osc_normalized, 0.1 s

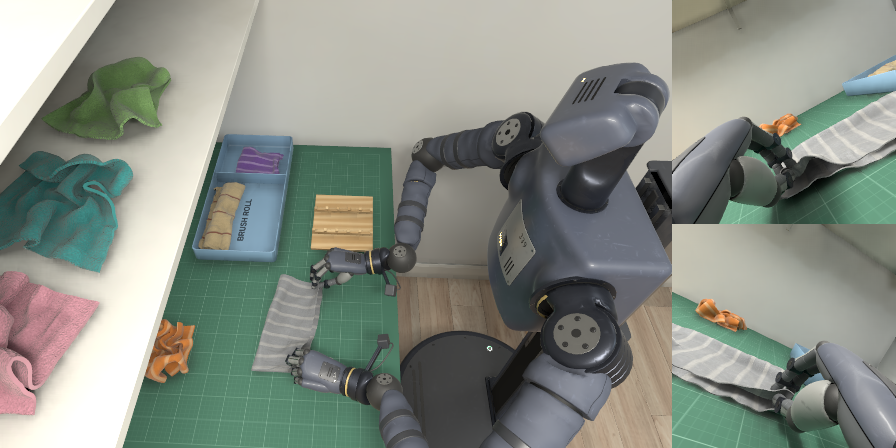R 501 -93 804, 63 16 -76, 78 -11 62, 0, tips 16 44 122, 24 55 125, 6 54 123, -10 43 56, -22 42 51. L 531 114 805, 56 -32 -76, -78 11 -62, 0, tips 16 -44 122, 24 -55 124, 6 -54 124, -10 -43 57, -22 -42 51. Base. Camera 427 546 1840, 3 -63 -78, -100 -5 0

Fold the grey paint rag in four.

[0.000, 0.000, 0.000, 0.000, 0.000, 0.000, 1.00, 0.000, -0.054, 0.014, 0.007, 0.037, 0.006, 0.000, 0.037, 0.007, 0.000, 0.000, 0.013, -0.004, -0.001, 0.015, 0.004, 0.000, 0.006, 0.000, 0.000, 0.000, 0.78, 0.000, 0.025, 0.001, -0.001, -0.020, 0.001, 0.000, -0.014, 0.000, 0.000, 0.001, -0.007, -0.001, 0.000, 0.022, 0.000, 0.000, 0.000]
